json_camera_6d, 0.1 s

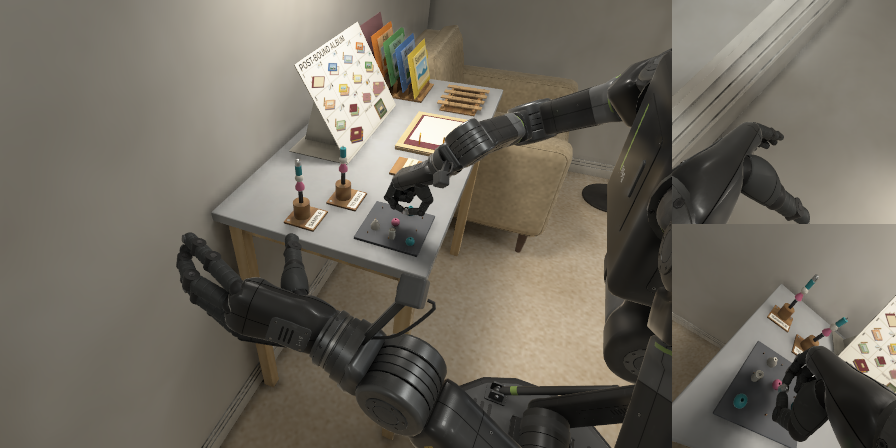R 156 -24 971, 2 77 64, -88 -29 38, 3, tips 18 33 107, 18 59 108, 7 44 67, -10 41 59, -21 41 54. L -103 23 486, -41 -61 68, 86 -2 50, 96, tips 15 12 123, 21 -106 124, 4 -106 125, -13 -107 122, -28 -104 102. Base. Camera 662, -2 -77 -64
{"right": {"position": [0.156, -0.024, 0.971], "rotation": [-0.474, 0.575, -0.667, -0.880, -0.290, 0.376], "gripper": 0.003, "thumb": [0.018, 0.033, 0.107], "index": [0.018, 0.059, 0.108], "middle": [0.007, 0.044, 0.067], "ring": [-0.010, 0.041, 0.059], "little": [-0.021, 0.041, 0.054]}, "left": {"position": [-0.103, 0.023, 0.486], "rotation": [0.296, -0.789, -0.538, 0.864, -0.020, 0.504], "gripper": 0.096, "thumb": [0.015, 0.012, 0.123], "index": [0.021, -0.106, 0.124], "middle": [0.004, -0.106, 0.125], "ring": [-0.013, -0.107, 0.122], "little": [-0.028, -0.104, 0.102]}, "base": [0.000, 0.000, 0.000]}

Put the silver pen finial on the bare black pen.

{"right": {"position": [0.142, -0.041, 0.973], "rotation": [-0.330, 0.607, -0.723, -0.944, -0.195, 0.267], "gripper": 0.000, "thumb": [0.018, 0.035, 0.106], "index": [0.019, 0.056, 0.107], "middle": [0.007, 0.044, 0.067], "ring": [-0.010, 0.042, 0.059], "little": [-0.021, 0.041, 0.054]}, "left": {"position": [-0.103, 0.022, 0.486], "rotation": [0.296, -0.790, -0.537, 0.864, -0.019, 0.504], "gripper": 0.096, "thumb": [0.015, 0.012, 0.123], "index": [0.021, -0.106, 0.124], "middle": [0.004, -0.106, 0.125], "ring": [-0.013, -0.107, 0.122], "little": [-0.028, -0.104, 0.102]}, "base": [0.000, 0.000, 0.000]}
